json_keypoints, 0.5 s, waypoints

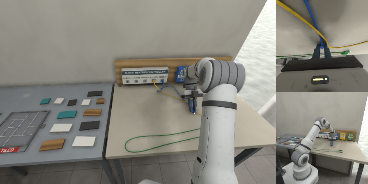R 554 -31 16, -57 -24 -78, 38 -92 0, 13. Base. Head 14 40. Camera 6 171 558, 74 19 -64, 24 -97 0
{"arm": {"points": [622.5, -2.9, 109.9, 547.3, -16.2, 15.9, 559.8, -46.4, 15.8]}, "base": [0.0, 0.0, 0.000], "head": [0.246, 0.699]}

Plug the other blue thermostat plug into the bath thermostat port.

{"arm": {"points": [614.3, 33.1, 173.4, 563.6, -20.1, 78.0, 580.1, -31.5, 77.7]}}
